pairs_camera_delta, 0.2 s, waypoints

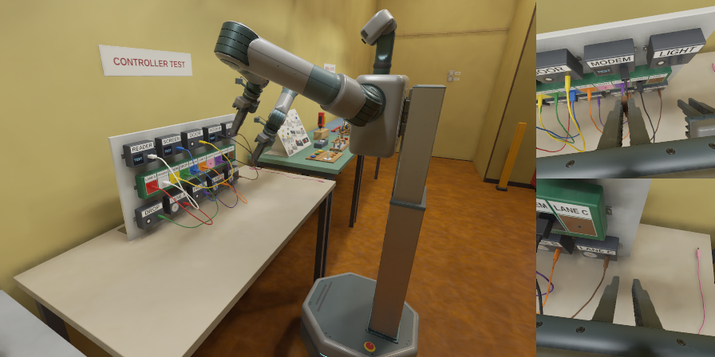R -73 -99 1441, -44 73 53, 47 -31 82, 24. L -151 -210 1219, -44 72 53, 48 -31 82, 10. Base. Camera 564, 1 -94 -35

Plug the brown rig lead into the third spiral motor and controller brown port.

R: position x=+0 y=-7 z=+68 rotation rx=+0.1 ry=+0.0 rz=+0.2 | L: position x=+9 y=-9 z=+46 rotation rx=+0.1 ry=-0.2 rz=-0.2 grip=-10 | base forward=+0 left=+0 turn_left=+0.0
